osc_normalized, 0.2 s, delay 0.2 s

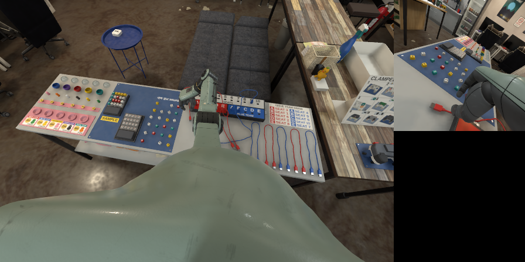R 660 207 70, -10 -2 -100, -13 99 0, 11, tips 20 35 148, 21 78 150, 8 52 89, -13 48 79. Base. Camera 93 15 891, 45 10 -88, 23 -97 0

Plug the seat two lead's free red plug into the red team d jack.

[-0.056, -0.041, -0.102, -0.017, -0.019, -0.001, 0.81, 0.000, 0.000, 0.000, 0.000, 0.000, 0.000, 0.000, 0.000, 0.000, 0.000, 0.000, 0.000, 0.000, 0.000, 0.000]
